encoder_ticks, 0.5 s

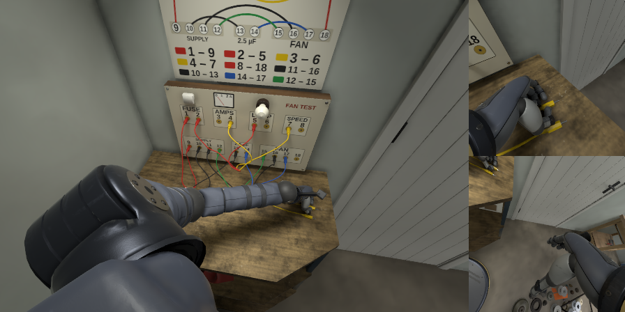R joints -9 4 -6 139 0 -101 1, 360 -193 160, -14 -6 -99, 98 10 -14, 96, tips 15 -12 123, 21 106 124, 4 106 125, -13 107 122, -28 104 102. L joints 22 27 -39 75 18 -39 70, 606 188 1, 16 -45 -88, -91 -41 5, 7, tips 17 -32 106, 18 -63 108, 6 -43 74, -10 -40 66, -21 -39 60. Torso joints 815. Base. Head 49 46. Camera 103 61 728, 46 53 -72, 76 -65 0
1942,2092,1978,3630,2049,904,2055,96,15,-12,123,21,106,124,4,106,125,-13,107,122,-28,104,102,2301,2355,1605,2899,2250,1608,2840,7,17,-32,106,18,-63,108,6,-43,74,-10,-40,66,-21,-39,60,815,0,0,2048,2608,2569

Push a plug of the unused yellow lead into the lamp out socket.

1943,2092,1978,3629,2048,903,2055,96,15,-12,123,21,106,124,4,106,125,-13,107,122,-28,104,102,2281,2346,1616,2900,2196,1631,2857,6,17,-32,106,18,-62,108,6,-44,74,-10,-40,66,-21,-39,60,815,0,0,2048,2607,2568
